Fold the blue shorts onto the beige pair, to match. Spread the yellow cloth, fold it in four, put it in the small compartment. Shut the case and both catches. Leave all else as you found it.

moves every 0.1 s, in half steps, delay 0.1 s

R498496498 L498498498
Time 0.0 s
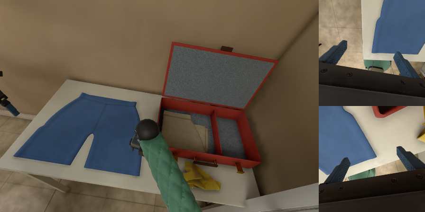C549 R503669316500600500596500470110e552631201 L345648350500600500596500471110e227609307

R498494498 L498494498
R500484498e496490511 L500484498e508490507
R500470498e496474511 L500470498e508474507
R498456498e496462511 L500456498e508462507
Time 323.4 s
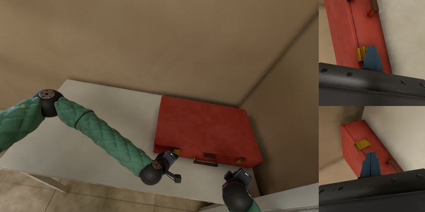C549 R609664296554567551451574454000e593611143 L544676319561559553456581461000e399625347

L499494504
hold
L498496502
L499496504
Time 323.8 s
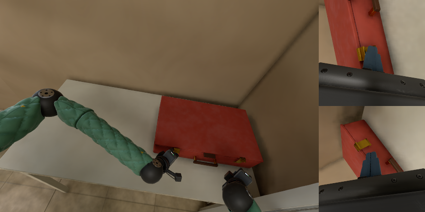C549 R609664296554567551451574454000e593611143 L544676320560559553455581461000e399624347

L499496504
L497496505
L497496505
hold
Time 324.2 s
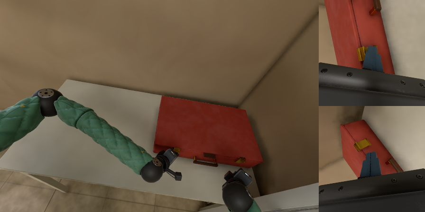C549 R609664296554567551451574454000e593611143 L544676321560559553455581461000e398624347

L498496502
L498496502
L499498504
L499498504
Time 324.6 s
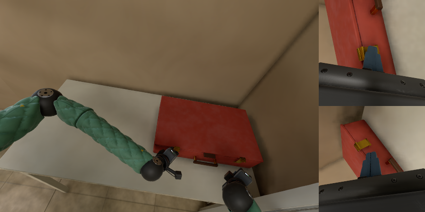C549 R609664296554567551451574454000e593611143 L544675322561559553455581461000e398624347

hold
L498496502
L499496504
hold
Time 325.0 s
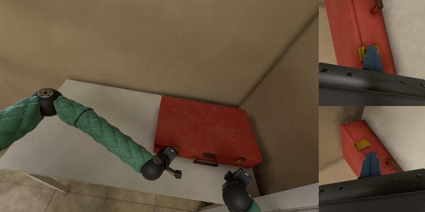C549 R609664296554567551451574454000e593611143 L544676323561559553455581461000e398624347

L499496506
hold
L498496498
hold
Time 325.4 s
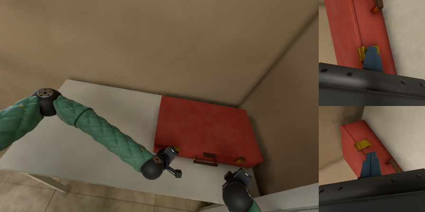C549 R609664296554567551451574454000e593611144 L544676323561559553455581461000e398624347

hold
hold
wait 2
L485494481
L473492463
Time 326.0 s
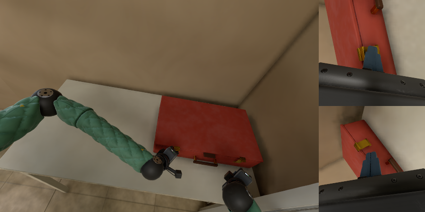C549 R609664296554567551451574454000e593611143 L544676323560559553455581461000e398624347

L467490452500500498500
L470490455
L481494471
hold
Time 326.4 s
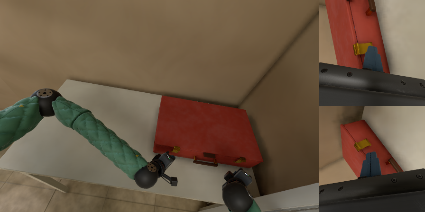C549 R609664296554567551451574454000e593611143 L539674315561559553456581461000e396625348

L498498498
hold
R496494499500500500540 L495494497500500500540
R491490498498500500540 L489486494498500502540
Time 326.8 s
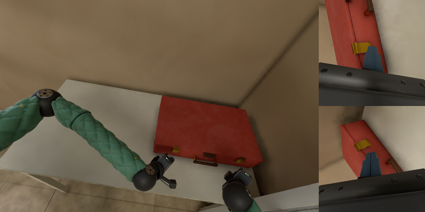C549 R609664296554567551451574454000e593611144 L538674313561559553456581461004e396625348

R487484499498498502540 L479476490497502505540e495480505
R483480498497498503540 L469466490495504505540
R481476498497498505540 L462462488493504508526
R477474499495498505529 L459458489494504510500
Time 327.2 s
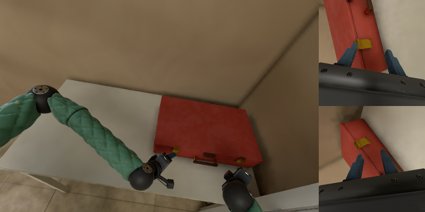C549 R607662296552569550451572452051e593611144 L533670312560562551453578460070e394622349

R475474499495498505500 L457458489494504510500
R473474500495498505500 L453456492492504510500
R473472500493498506500 L450454495492504510500
R473470498493498506500 L446454496492506510500
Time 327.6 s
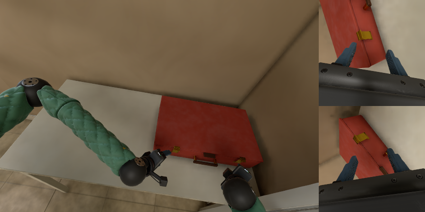C549 R602657296549573549449569449070e593610144 L525661310557569545446573457070e388615352

R473470498493498506500 L442454498492506510500e456462514
R475470497495498505500 L442456498494504510500
R475470497493498506500 L442456498494504510500
R475470497493496506500 L443458502494504510500
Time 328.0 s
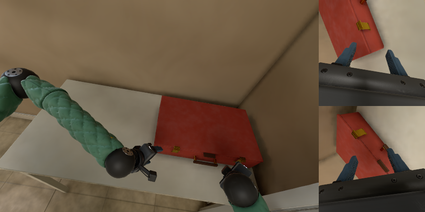C549 R596651296544577545446563444070e594610147 L512651310553575539439566456070e376605355

R473474500495496505500 L444462504492506510500
R477476499495498505500 L448464505493504508500
R479476498495498505500 L450468505495504507500
R481478498 L458474503495504507500
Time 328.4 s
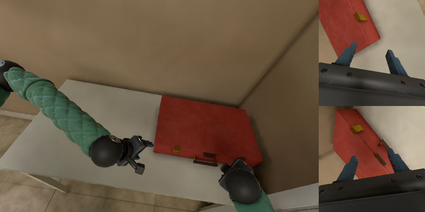C549 R592647296541580543445560441070e594609148 L502645311550579535435561455070e368601356

R485482497497500503500 L464478504495504505500
R491488498498500502500 L478486503
hold
R498496498
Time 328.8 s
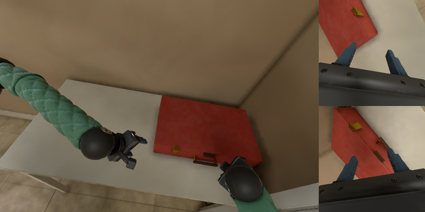C549 R590644296539582542445557440070e595609150 L496642312548582531432558455070e361599357

hold
hold
hold
hold
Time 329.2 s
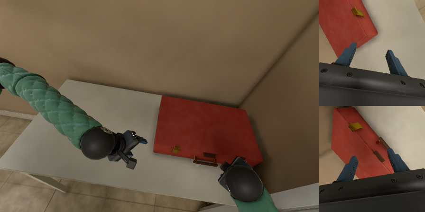C549 R590644296539582542444557440070e595609150 L496642312548582531432558455070e361599357

hold
hold
hold
hold
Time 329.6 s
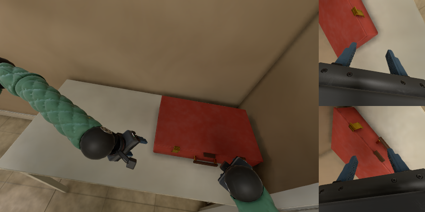C549 R590644296539582542444557440070e595609150 L496642312548582532432558455070e360599357

hold
hold
hold
hold
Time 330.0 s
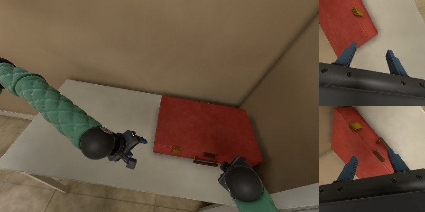C549 R590644296539582542444557440070e595609150 L496642312548582532432558455070e360599357

done
